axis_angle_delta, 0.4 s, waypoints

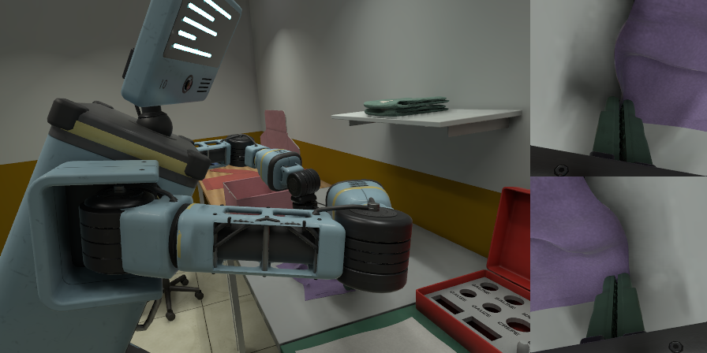R 508 -93 14, -1 2 -100, 99 -11 -1, 2. L 488 100 14, -1 0 -100, -98 -18 1, 2. Base. Camera 149 -725 466, 26 94 -24, 95 -29 -10

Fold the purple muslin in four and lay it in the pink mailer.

right position: 0.0 0.0 0.6; rotation: -0.68 0.72 0.15 0.6; gripper: 1.4
left position: 0.0 0.0 -0.2; rotation: -0.53 -0.24 0.81 0.2; gripper: 0.5
base: 0.0 0.0 0.0
